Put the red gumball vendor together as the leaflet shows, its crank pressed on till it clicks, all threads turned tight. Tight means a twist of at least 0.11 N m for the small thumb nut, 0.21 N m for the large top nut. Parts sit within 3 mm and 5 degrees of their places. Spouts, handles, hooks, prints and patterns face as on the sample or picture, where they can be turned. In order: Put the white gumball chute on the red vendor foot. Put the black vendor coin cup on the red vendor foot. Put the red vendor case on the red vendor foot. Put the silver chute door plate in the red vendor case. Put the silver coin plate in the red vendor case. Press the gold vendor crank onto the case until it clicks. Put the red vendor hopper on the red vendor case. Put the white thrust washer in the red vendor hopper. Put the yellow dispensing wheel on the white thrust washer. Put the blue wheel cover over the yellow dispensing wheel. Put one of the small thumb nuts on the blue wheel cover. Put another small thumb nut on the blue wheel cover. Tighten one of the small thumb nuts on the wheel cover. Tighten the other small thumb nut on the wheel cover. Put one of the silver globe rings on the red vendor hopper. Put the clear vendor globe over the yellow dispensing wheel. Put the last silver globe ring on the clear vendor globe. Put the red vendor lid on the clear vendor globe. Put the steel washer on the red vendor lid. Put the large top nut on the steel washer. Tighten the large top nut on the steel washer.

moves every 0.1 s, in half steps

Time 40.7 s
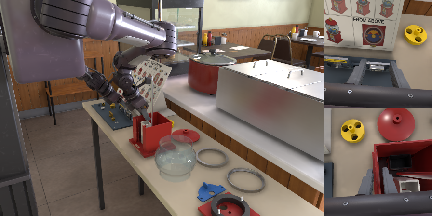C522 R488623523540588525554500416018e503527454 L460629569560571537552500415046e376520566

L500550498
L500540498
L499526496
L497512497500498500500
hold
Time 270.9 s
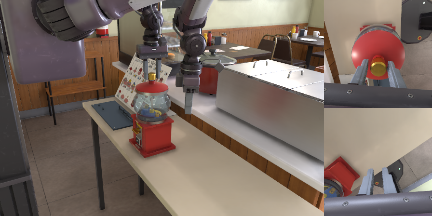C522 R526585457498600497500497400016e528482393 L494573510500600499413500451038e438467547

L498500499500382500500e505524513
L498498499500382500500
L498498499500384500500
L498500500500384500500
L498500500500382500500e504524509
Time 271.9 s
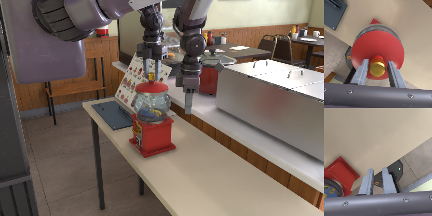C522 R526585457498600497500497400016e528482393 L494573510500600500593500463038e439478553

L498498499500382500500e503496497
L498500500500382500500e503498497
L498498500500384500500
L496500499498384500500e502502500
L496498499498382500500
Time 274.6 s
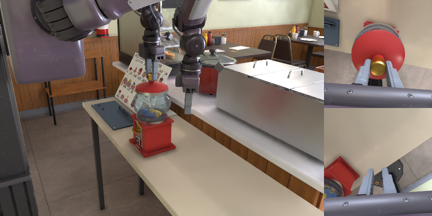C522 R526585457498600497500497400016e528482393 L493573510500600500554500416029e438464544

L500500500500618498500
L502500500500618498500e503500497
L502500500500618498500e504504499
L501500498500618498500e503508503
L501500498500618498500e503506503
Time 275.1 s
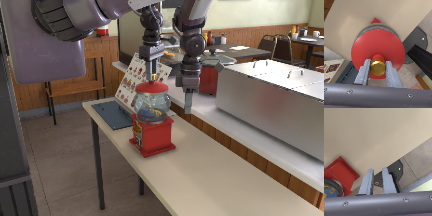C522 R526585457498600497500497400016e528482393 L493573510499600500447500415029e439463543

L501500498500616498500e503504503
L501500498500616498500e502500500
L501500498498618499500e502502500
L499500496500618498510
L499500496500618498500
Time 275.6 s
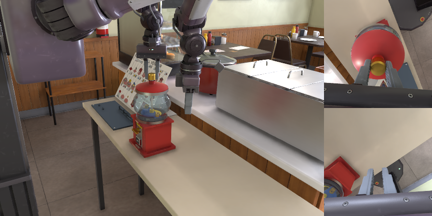C522 R526585457498600497500497400016e528482393 L494573510500600500401500511029e439461542

L499500496500602500500
L499500496500518500500
L499500496498430500500
L498498500500390500500
L497498503500382500500
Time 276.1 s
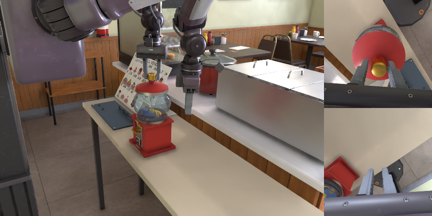C522 R526585457498600497500497400016e528482393 L494573510500600500400500505039e439463543

L496500501500382500500
L496500501500382500500e503526518
L496498499500382500500
L498498499500384500500
L498500499500384500500
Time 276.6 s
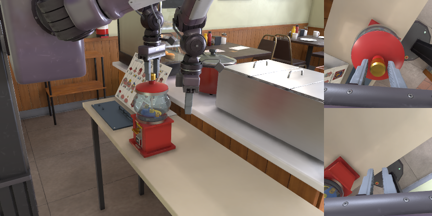C522 R526585457498600497500497400016e528482393 L494573510500600500453500412039e439470549

L498500500500382500500e503524512
L498498500500382500500
L498498499500384500500
L496500499500384500500
L496500499500382500500e504520507
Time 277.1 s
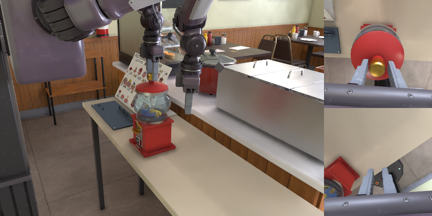C522 R526585457498600497500497400016e528482393 L494573510500600499559499419039e439478553

L498498500500382500500e504508501
L498498499500384500500e503500497
L498498499500384500500
L498498499500382500500e505502497
L498500500498382500500e505498495
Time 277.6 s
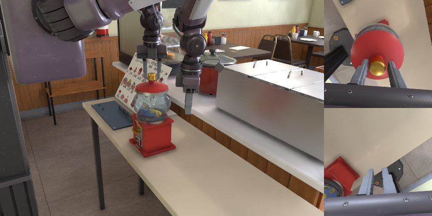C522 R526585457498600497500497400016e528482393 L494573510501600500598499518039e439479553

L496500499498384500500e503496495
L496498499500384500500e503498497
L498498500500382500461
L498500499498382500500e503502497
L496500501498390500500
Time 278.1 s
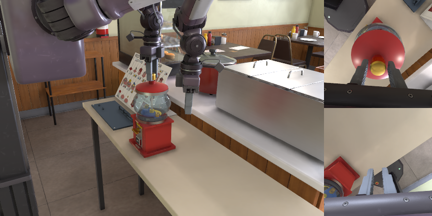C522 R526585457498600497500497400016e528482393 L494573510500600500527500596039e439479553

L496498501500432500500e502502500
hold
L498498499
hold
L498498499500500500500
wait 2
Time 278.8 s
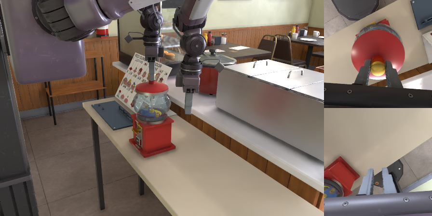C522 R526585457498600497500497400016e528482393 L494573510500600500497500600028e438479553

L498498499500550500500
L498498499500600500500
L498498499502616500500e504476484
L498498499502616500500
L498498500502618500500e504474483
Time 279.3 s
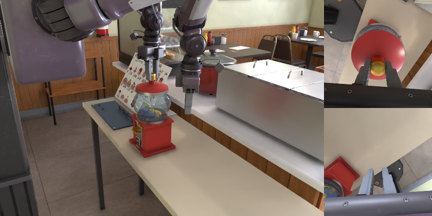C522 R526585457498600497500497400016e528482393 L494573510500600499570501571028e439475551

L498498500502618500500
L498498500501618498500e504474483
L498498500501618498500
L498498500500618498500e501474481
L500498500500616498500
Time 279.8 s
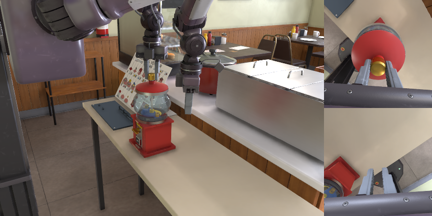C522 R526585457498600497500497400016e528482393 L493573510499600500594501467028e439467546

L500498500500616498500
L500498500500618498500
L500498500500618498500e500490492
L500498500500618498500e500502500
L502498500500616498500
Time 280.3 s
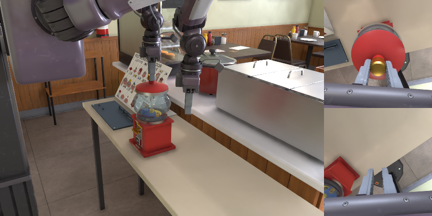C522 R526585457498600497500497400016e528482393 L493574510499600501511501401028e439463543

L502498500498616499500e501506504
L501498498498618499500
L501498498498618499500e501504504
L501498498498618499500e501504504
L501498498498618500500e501506506
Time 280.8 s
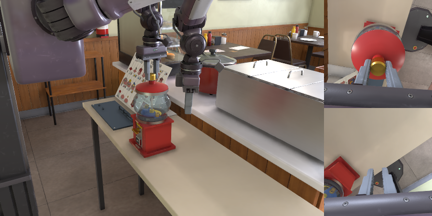C522 R526585457498600497500497400016e528482393 L493574510500600500415500447028e439463543

L500498498498616500500
L499498496498616500510e502502500
L499498496500618500500
L499498496500602500500
L499498496500518500500
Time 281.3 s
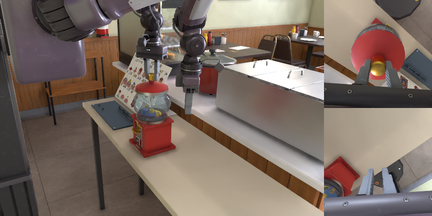C522 R526585457498600497500497400016e528482393 L494574510500600500413500549032e439461541

L498498499500430500500
L496500501500390500500
L496500501500382500500
L496500501498382500500
L496500501498382500500
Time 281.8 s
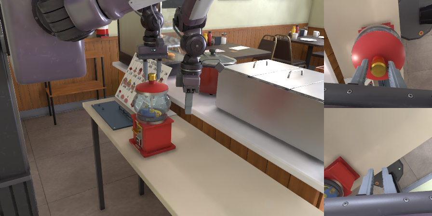C522 R526585457498600497500497400016e528482393 L494574510500600500408500461038e439468547

L498498499500382500500e503524514
L498498499502384500500
L498498499500384500500
L498500499500382500500
L498500500500382500500e504522509
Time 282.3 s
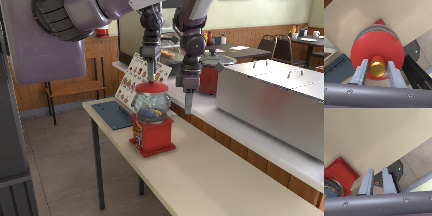C522 R526585457498600497500497400016e528482393 L494574510500600500496500400038e439475551

L498500500500384500500
L496498499500382500500
L496498499500382500500e501516506
L498498499500384500500e503498497
L498498499500384500500
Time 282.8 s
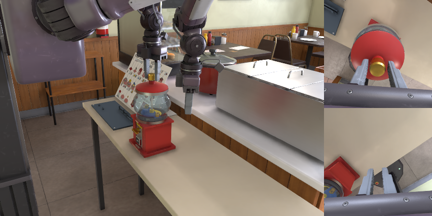C522 R526585457498600497500497400016e528482393 L494574510500600500588500452038e439479553

L498498499500382500500e503498497
L496500501498382500500e503496495
L498500500500382500500e503500497
L498500500500382500500e503502497
L498498499500384500500e504504499
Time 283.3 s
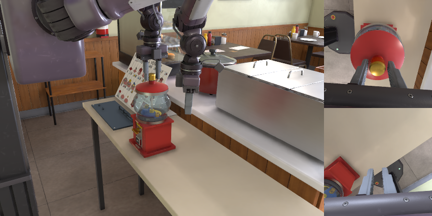C522 R526585457498600497500497400016e528482393 L494574510500600500581500559038e439479553

L496498499500384500462e503498497
L496498499498382500500e502502500
L498498499498390500500
L498500500500432500500
L498500499500478500500
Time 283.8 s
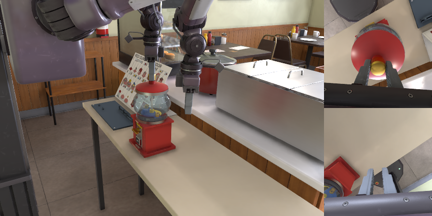C522 R526585457498600497500497400016e528482393 L494573510500600500498500600029e439480554

hold
L498500499500500500500
hold
hold
L498500499500550500500
L498500499500600500500e503480489
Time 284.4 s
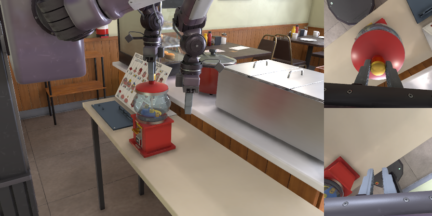C522 R526585457498600497500497400016e528482393 L494573510500600500523500597029e439480554

L498500499500616500500
L498500499500618500500e503476487
L498500500500618500500
L498500500500616500500
L498500500500616498500e502476483
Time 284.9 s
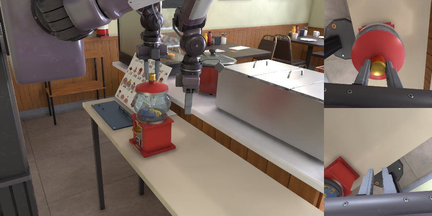C522 R526585457498600497500497400016e528482393 L494574510500600500597500522029e439474550

L498500500500618498500
L498500500500618498500
L500500500500618498500e503474481
L500500500500616498500
L500500500501616498500
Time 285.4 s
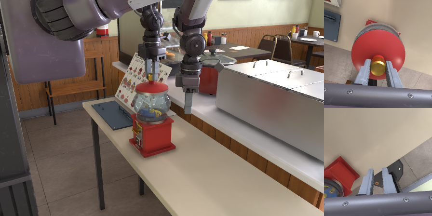C522 R526585457498600497500497400016e528482393 L493574510499600500563500422029e439466545

L500500500501618498500
L502500500500618498500e502492491
L502500500500618498500e501502498
L502500500500618498500e502502500
L501500498500618498500e503506503
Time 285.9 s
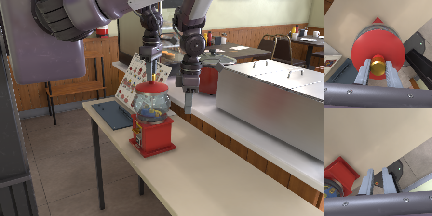C522 R526585457498600497500497400016e528482393 L493574510500600500456500410029e439463543

L501500498500616498500
L501500498498616499500e503506503
L501500498500618498500
L501500498500618498500e502506501
L499500496500618500510
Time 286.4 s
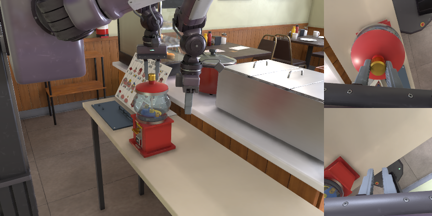C522 R526585457498600497500497400016e528482393 L494574510500600500400500500029e439463543

L499500496500618500500
L499500496500602500500
L499500496500518500500
L498498499500428500500
L496498501498390500500
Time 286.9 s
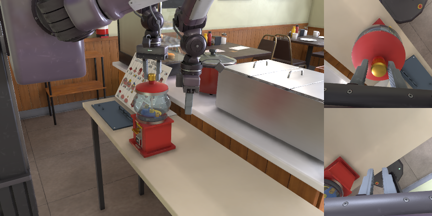C522 R526585457498600497500497400016e528482393 L494574510500600500401500516039e439462542

L497500503500384498500
L497500503500382500500
L496498499500382500500e504526516
L498498499500382500500
L498500499500384500500
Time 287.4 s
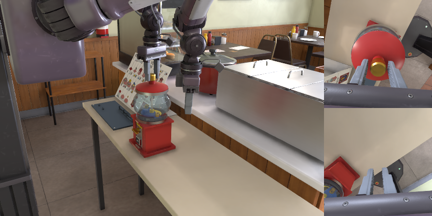C522 R526585457498600497500497400016e528482393 L494574510500600500443500418039e439469548

L498500499500382500500
L498498500500382500500e505524511
L498498500500384500500
L498500499500384500500
L496500499500382500500e504524507
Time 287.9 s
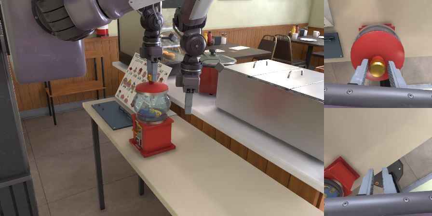C522 R526585457498600497500497400016e528482393 L494574510500600500549500413039e439477552

L496498499500382500500
L498498499500382500500e502506501
L498500500500382500500e503498497
L498498500500384500500
L498498499500384500500e503500497
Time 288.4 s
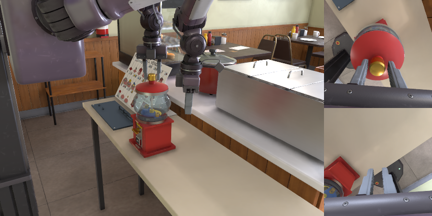C522 R526585457498600497500497400016e528482393 L494574510500600500600500507039e439480553

L496500499498382500500
L496500499498382500500e501496498
L498500500500382500500e505496495
L498498499500384502461e506504499
L498498499498382500500e503500497
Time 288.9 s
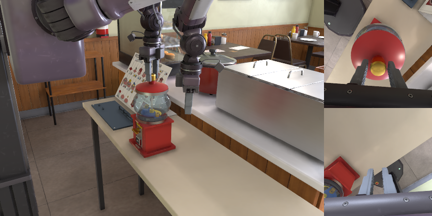C522 R526585457498600497500497400016e528482393 L494574510500600500537500593039e439479553

L498498500500390500500
L496498501500434500500
L496500499500478500500
L496500499500496500500
hold
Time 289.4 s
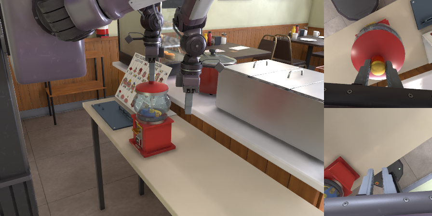C522 R526585457498600497500497400016e528482393 L494574510500600500497500600029e439480554

hold
hold
L496500499500548500500e502488493
L496500499500596500500
L496500499500610500500
L496500499500612500500e503478487
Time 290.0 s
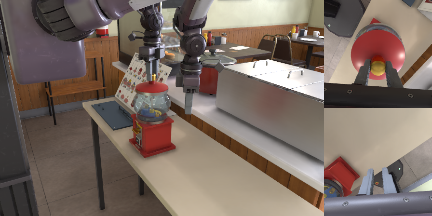C522 R526585457498600497500497400016e528482393 L494574510500600500560500580029e439477552

L496500501500612500500
L498500500500612500500e502476485
L498500500500612500500
L499500502500612500500
L499500502500612498500e503474481
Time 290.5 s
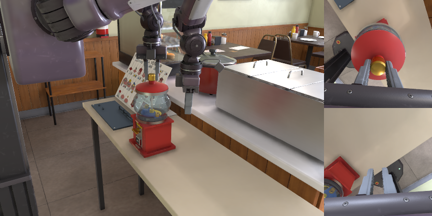C522 R526585457498600497500497400016e528482393 L494574510500600500599500486029e439470548

L499500502500612498500
L500500502500612498500
L500500502500612498500
L500500502500612498500
L502500501500612498500e502492491
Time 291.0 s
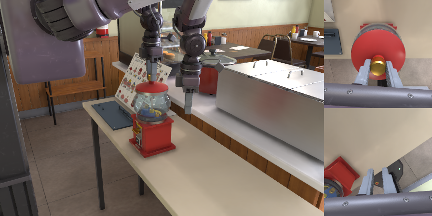C522 R526585457498600497500497400016e528482393 L493574510499600500535500406029e439464543

L502500500500612498500e502504501
L502500500500612498500
L502500500500612498500e502504501
L501500498500604498500
L501500498500566498500
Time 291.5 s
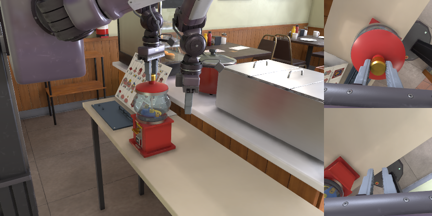C522 R526585457498600497500497400016e528482393 L493574510500600500440500420029e439463543

hold
hold
L501500498498500499500
hold
hold
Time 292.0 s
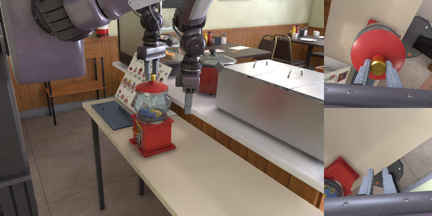C522 R526585457498600497500497400016e528482393 L493574510500600500436500423029e439462542

L501500498500542498500e504512507
L501500498500584498500
L501500496498598499500e503508503
L501500496500598498500e503508503
L501500496500600498500e503508503
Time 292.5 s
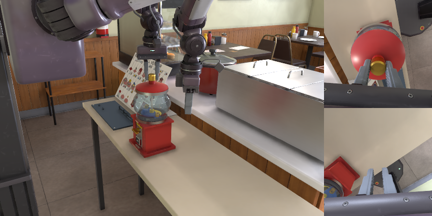C522 R526585457498600497500497400016e528482393 L494574510500600500400500490029e439463543

L499500496500600500510e504506501
L499500496500600500509
L499500496498586500500
L499500496498510500500
L498498499500430500500
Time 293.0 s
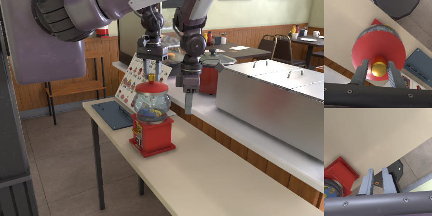C522 R526585457498600497500497400016e528482393 L494574510500600500407500538038e439462542

L496498501500394500500
L496498501500388500462
L496500501500388500500e504524516
L500500498500396500500
L500500498502434500500
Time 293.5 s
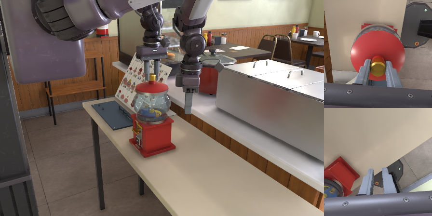C522 R526585457498600497500497400016e528482393 L494574510500600500418500443028e439469548

hold
hold
hold
L500500498500548498500
L500500498500596498500
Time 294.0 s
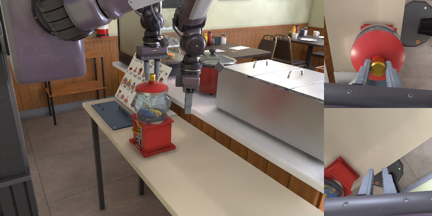C522 R526585457498600497500497400016e528482393 L494574510500600500408500461028e439469548

L500500498500614498500
L500500498500608498500e502474477
L500500498500566498500
L500500500501524498500
hold
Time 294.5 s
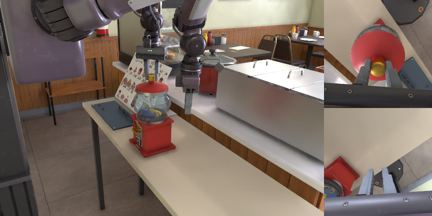C522 R526585457498600497500497400016e528482393 L494574510500600500402500521028e439464544

L500500500500502500500
hold
hold
L500500500500500500514
hold
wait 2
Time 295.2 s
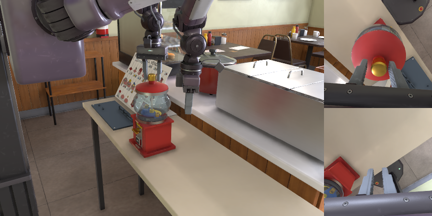C522 R526585457498600497500497400016e528482393 L494574510500600500402500521042e439464544

L496498499
hold
hold
hold
hold
hold
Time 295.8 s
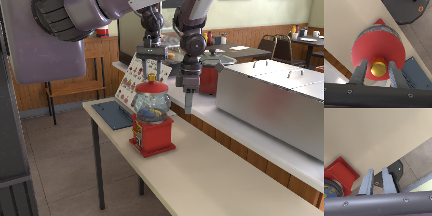C522 R526585457498600497500497400016e528482393 L494574510500600500402500521042e439464544

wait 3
L496500501
L496500501
hold
hold
L496480499
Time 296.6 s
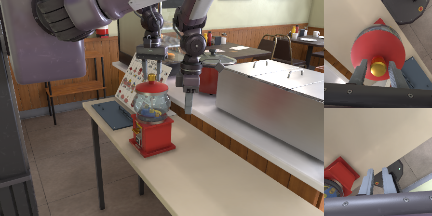C522 R526585457498600497500497400016e528482393 L494574510500600500402500521042e439464544

L496460499
L488442503
L476436510
L450454521
L424482534
